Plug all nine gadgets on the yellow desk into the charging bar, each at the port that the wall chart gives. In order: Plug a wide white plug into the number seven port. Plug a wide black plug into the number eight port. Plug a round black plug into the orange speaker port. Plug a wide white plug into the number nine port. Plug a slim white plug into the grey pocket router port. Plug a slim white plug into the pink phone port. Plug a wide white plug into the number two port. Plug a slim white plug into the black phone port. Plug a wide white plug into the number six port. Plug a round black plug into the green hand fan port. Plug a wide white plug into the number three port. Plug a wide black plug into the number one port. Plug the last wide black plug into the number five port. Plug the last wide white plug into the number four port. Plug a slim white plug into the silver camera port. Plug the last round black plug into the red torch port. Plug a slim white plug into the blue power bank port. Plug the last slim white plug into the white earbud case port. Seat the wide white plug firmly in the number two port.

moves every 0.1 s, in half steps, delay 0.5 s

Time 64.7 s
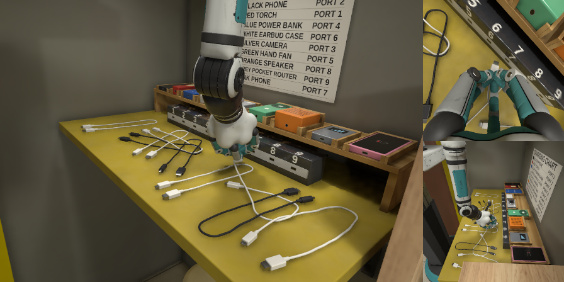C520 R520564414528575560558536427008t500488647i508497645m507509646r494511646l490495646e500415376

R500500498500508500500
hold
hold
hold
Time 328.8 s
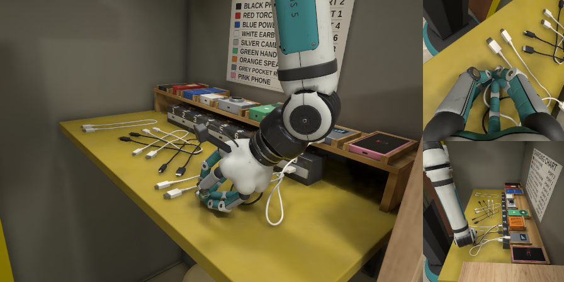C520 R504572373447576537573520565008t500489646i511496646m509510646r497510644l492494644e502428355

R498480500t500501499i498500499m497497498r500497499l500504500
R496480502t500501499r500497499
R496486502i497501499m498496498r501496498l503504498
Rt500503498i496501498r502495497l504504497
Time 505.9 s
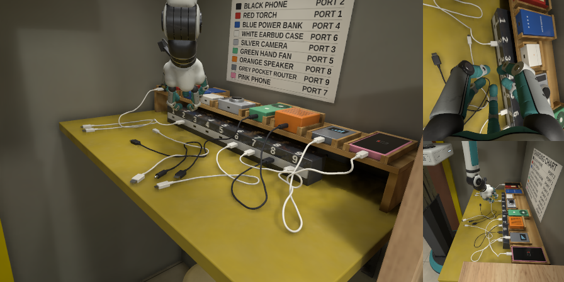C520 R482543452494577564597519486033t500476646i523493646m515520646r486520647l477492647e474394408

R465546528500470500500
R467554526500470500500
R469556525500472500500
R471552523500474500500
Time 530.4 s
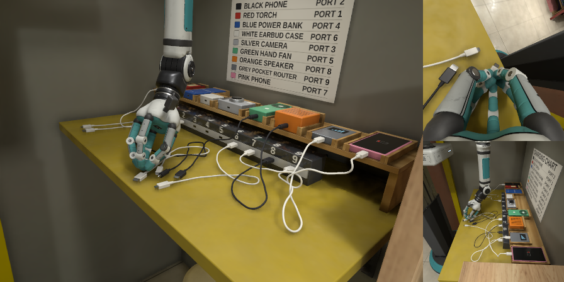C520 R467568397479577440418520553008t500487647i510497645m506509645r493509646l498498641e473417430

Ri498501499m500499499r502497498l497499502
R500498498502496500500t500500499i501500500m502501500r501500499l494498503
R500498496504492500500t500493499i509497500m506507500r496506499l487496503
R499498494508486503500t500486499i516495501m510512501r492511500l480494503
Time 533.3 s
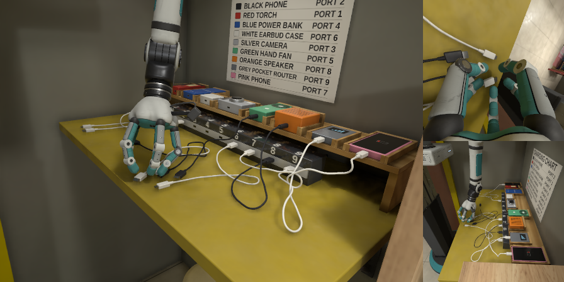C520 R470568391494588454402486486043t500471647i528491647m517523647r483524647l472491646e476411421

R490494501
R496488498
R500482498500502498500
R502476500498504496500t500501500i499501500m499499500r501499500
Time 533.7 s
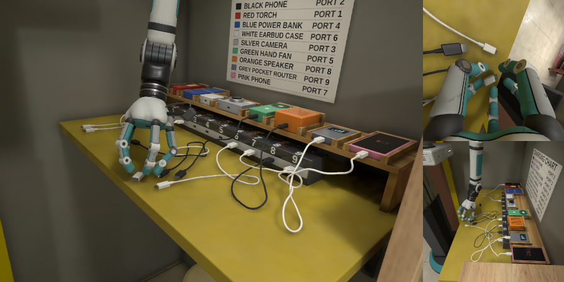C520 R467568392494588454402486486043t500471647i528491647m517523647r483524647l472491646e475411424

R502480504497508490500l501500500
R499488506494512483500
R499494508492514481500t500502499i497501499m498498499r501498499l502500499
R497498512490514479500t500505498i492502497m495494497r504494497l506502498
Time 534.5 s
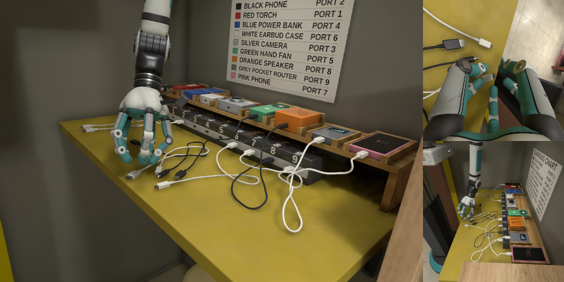C520 R465563394499587451400495493041t500472647i527492647m517523647r483523647l473491646e471407428

R499500508489510487500t500506498i491503496m495493496r505493497l508502497
R498500504491506491500t500499501i501500501m501501501r499502501l498500501
R498500502494504495500t500501500i500501500m500499500r500501500l500500501
Rt500498501i505498502m503504502r498503502
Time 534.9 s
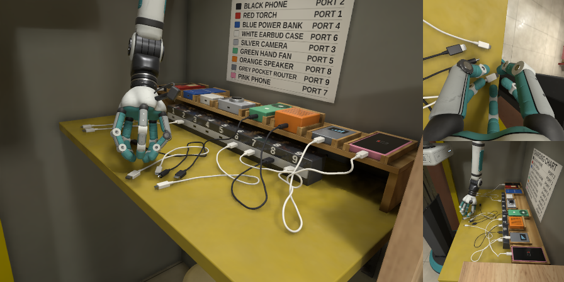C520 R465563397506582443401510504032t500475646i522493645m514519645r486519645l477493645e466410437

Ri503499501
Rm501502501
hold
R500500496500504500500
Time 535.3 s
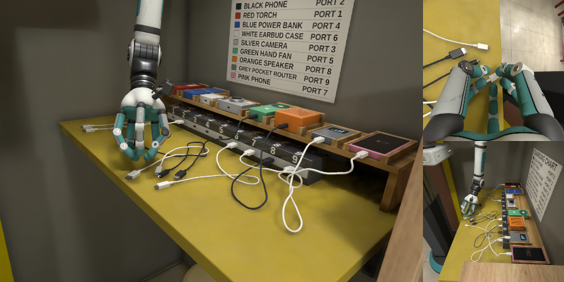C520 R465563398510577437402520509029t500476646i519494645m512517645r487518645l478493645e463413442

R500502496502508500500
R499504494502516500500
R499506494500526500500
R499508492500530500500
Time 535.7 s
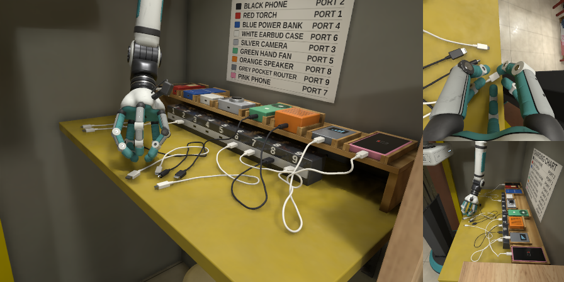C520 R465563399509576436402520510034t500475646i523492646m515520646r485520646l476492647e463413442

R499508492500532500500
R499508492500532500500
R497510492500528500500
R497512492500520500500
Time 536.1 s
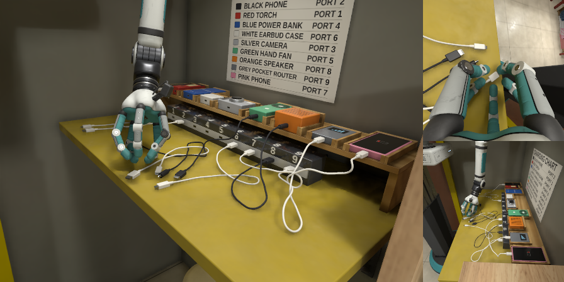C520 R465564398501577436405520522034t500475646i523492646m515520647r485520646l476492647e466414439

R498514496502514500500
R498512496
R500508498m500499500
R502512504t500503500i496501500m498496500r502497500l503501500
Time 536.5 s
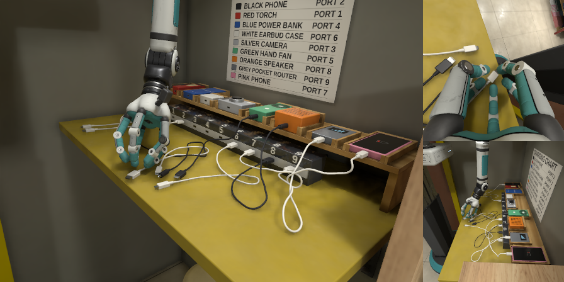C520 R464566397486577437412520544034t500475646i523492646m515520647r485520646l476492647e470417434

R503516512t500507500i493502500m496494500r504494500l506502500
R503516510t500510500i490503500m494492500r504492501l507504501
R504512504t500503500i498501499m498498499r497500501l498502501
R500508500t500504498i493502496m495494496r499496499l501504499
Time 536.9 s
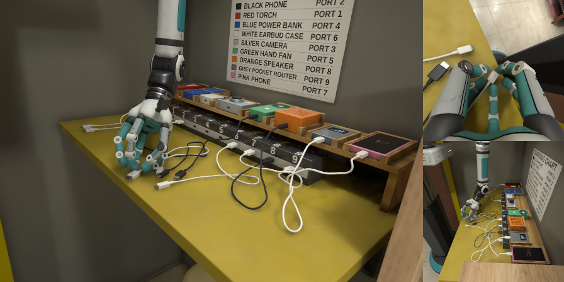C520 R464569396482577439415520549034t500475646i523492646m515520647r486520646l478493646e472419432

R498506498t500506497i490503495m493491495r500494498l504505498
R498506498500500500500
Rt500503499i496501499m496496498r499498500l501503500
Ri499501500m495496497r499498500l500503500
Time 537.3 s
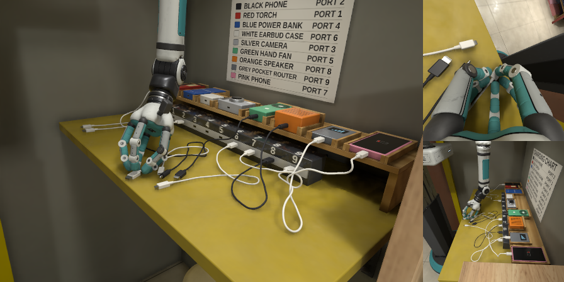C520 R465571398482577439415520549015t500483646i516495647m510514647r496512644l489493644e471421434

R500506496t500503499
Ri499501499
Ri498501499l500503500
hold
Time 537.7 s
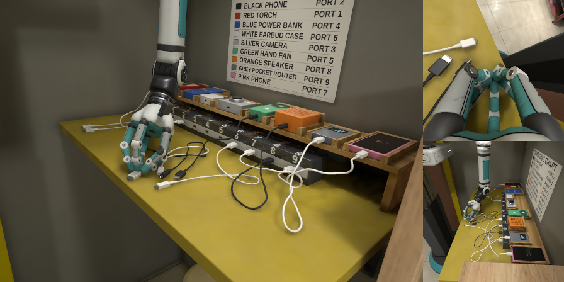C520 R464572399482577439415520549009t500486645i509496643m509510645r496509643l492494643e471422434

Rl501504500
R498502496
R498498496
R498492498m495495497
R498486498t500503498r500497499
R498482498t500504498i497502499m495495497r501496498l503503498
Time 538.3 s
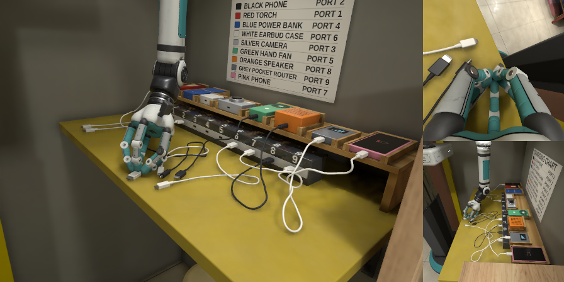C520 R464572399482577438415520549009t500486646i509496644m509510645r497509643l492494643e471422434

R500482498i497502498m495495496r502495497l504503497
R500482496t500504498
R498480496t500504498
R498484496l504503498
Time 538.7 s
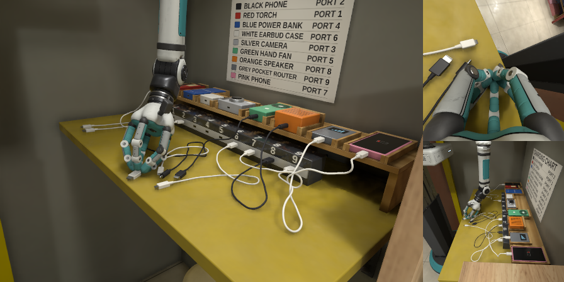C520 R464570399482577439415520549009t500486645i509496643m508509645r495510644l490495644e471420434

hold
hold
hold
hold
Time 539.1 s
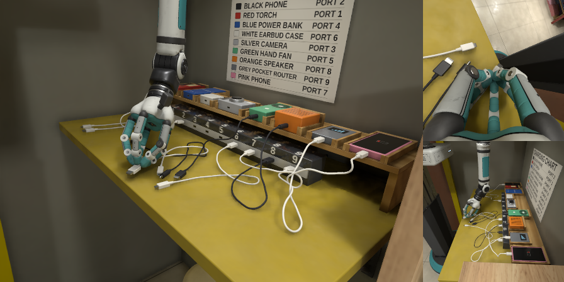C520 R464566398482577439415520549009t500487645i508497643m507509645r495510644l491496644e470416433

hold
hold
hold
hold
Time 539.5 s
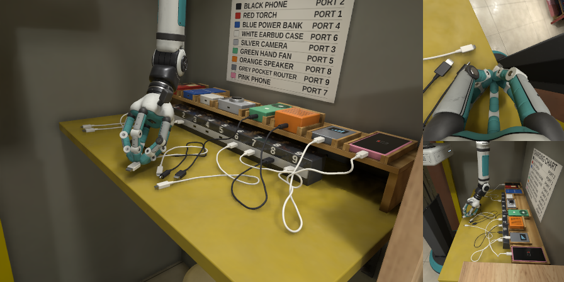C520 R464566398482577439415520549009t500487645i508497643m507509645r495510644l491496644e470416433

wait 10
R500492504500494500500
R499480510500486500500
R498468518500478500500
R499458526500470500500
R499452528500464500500
R499450528500464500500
R499450528498464500500
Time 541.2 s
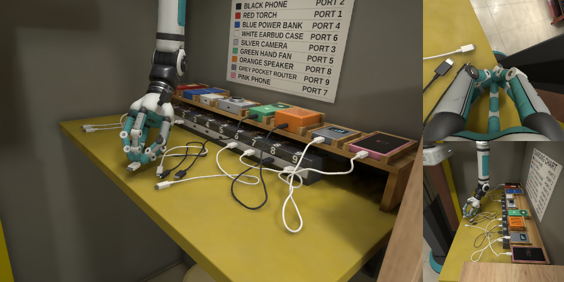C520 R465565399484577438413520546009t500487645i508497643m507509645r495510644l491496644e469414435

R501452528498464500500
R499460528500464500500
R499470528500464500500
R497482528500464500500
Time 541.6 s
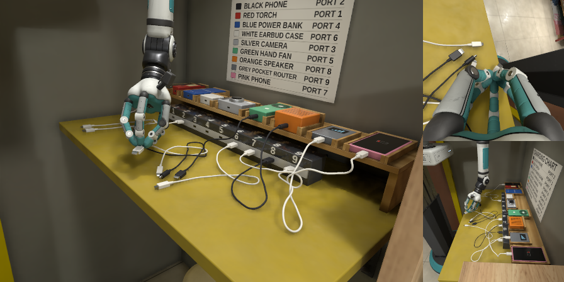C520 R465555405500577436405520524009t500487645i508497643m507509645r495510644l491496644e460404442

R497490528500462500500
R497494528500462500500
R497494530500464500500
R495494530500464500500t500499502i505499504m502503502r496503503l495500503
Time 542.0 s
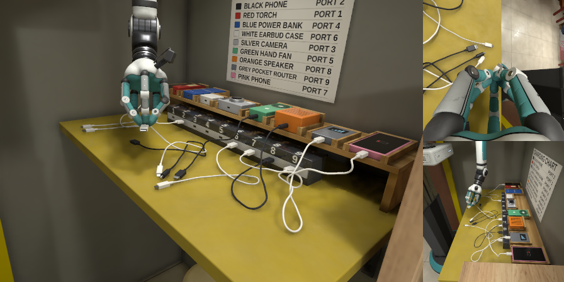C520 R465546412517577438402520497009t500487645i508497643m507509645r495510644l491496644e449396447

R495494528502464500500t500502502i502500504
R497494528502464500500t500502501i503500503m501502501r497502502l497500502
R497494528500464500500t500504498i497501498m496495498r503496498l505502498
R498496520500474500500t500503499i499500500m498498500r502498500l503501500
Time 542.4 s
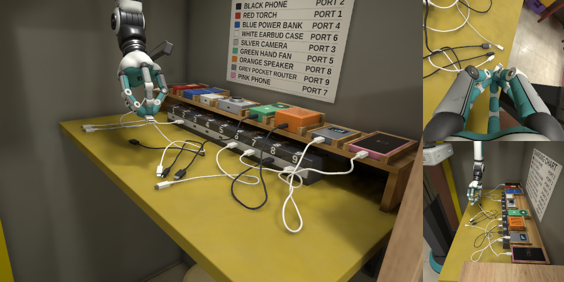C520 R465544419534576445407520469009t500487645i508497643m507509645r495510644l491496644e441394452

R499498506500488500500i499500499m499499499r501499499l501500499
Rt500504498i496501498m499498498r501497498l503501498
Rt500502499i499500500m499498500r501498500l501500500
R500498502500494500500t500503498i498500499m498497499r502497499l503501499
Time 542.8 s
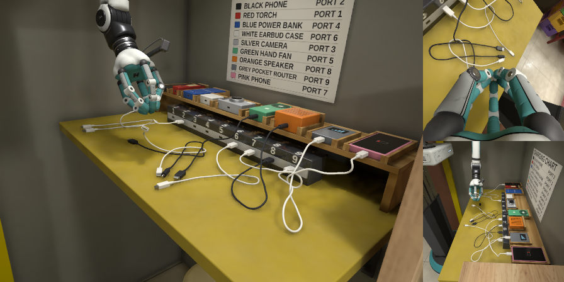C520 R465543426548577457419520445013t500487647i511497647m509512646r491512647l487496647e435393455

R496496514500480500500t500504498i497501498m498496498r502497498l504501498
R496494522502470500500i496501498
R495492524502468500500m498497498r502497498l504501498
R498496522502466500500
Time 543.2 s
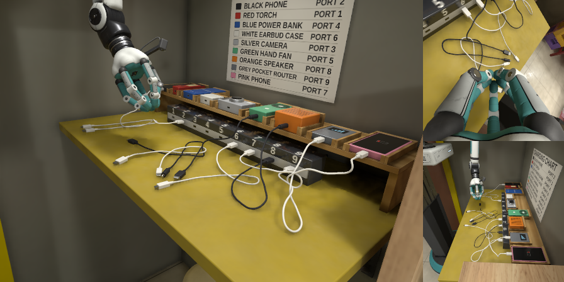C520 R465542429551576461424519438009t500489647i510497645m507511646r493510646l489497646e434393455

R501500524502464500500
R503506523500464500500
R505512523500464500500
R506516521502464500500
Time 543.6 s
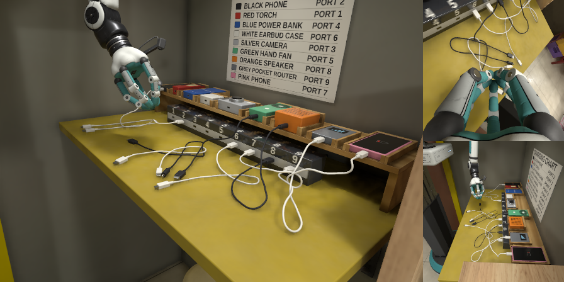C520 R464542433557577470435519426007t500489646i510497645m507510646r493510645l490497646e431392456

R508518519502464498500
R508518519500462500500
R508518521500462500500
R508518519502464500500
